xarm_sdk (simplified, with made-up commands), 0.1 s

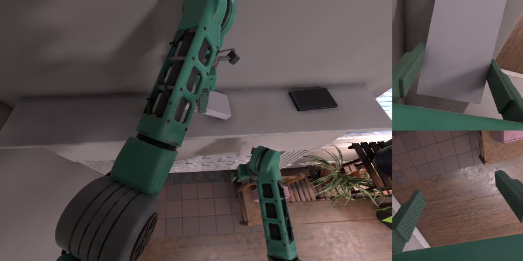R 416 -233 973, 0 0 -100, 0 -100 0, 104. L 596 -36 1319, 0 4 -100, -100 -3 0, 84. Camera 265 -4 1714, 48 -3 -88, -5 -100 0
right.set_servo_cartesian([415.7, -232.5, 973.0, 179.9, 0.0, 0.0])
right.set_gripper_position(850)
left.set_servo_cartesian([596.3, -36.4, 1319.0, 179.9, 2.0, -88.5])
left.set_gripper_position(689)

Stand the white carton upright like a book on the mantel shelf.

right.set_servo_cartesian([415.7, -232.5, 973.0, 180.0, 0.0, 0.0])
left.set_servo_cartesian([601.1, -37.3, 1331.9, 180.1, 10.0, -94.0])
left.set_gripper_position(659)
